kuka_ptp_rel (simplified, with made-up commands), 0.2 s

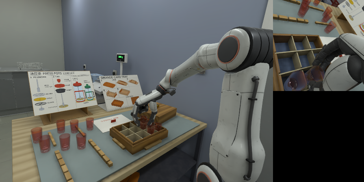R joints 33 -1 114 19 77 -115, 496 -125 932, -1 1 -100, 72 69 0, 37, tips 21 37 177, 34 96 178, 9 96 178, -14 61 80, -31 60 72. Torso joints 370. Base. Camera 4 405 1278, 71 -66 -23, -67 -74 6

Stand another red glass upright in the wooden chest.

PTP_REL {A1 -0.11, A2 -0.07, A3 0.02, A4 0.01, A5 -0.04, A6 0.13}
GRIP(39.5)
SET_thumb({thumb_x 0.9, thumb_y -1.3, thumb_z 0.1})
SET_index({index_x 0.3, index_y 3.1, index_z -0.1})
SET_middle({middle_x 0.0, middle_y 3.1, middle_z 0.1})
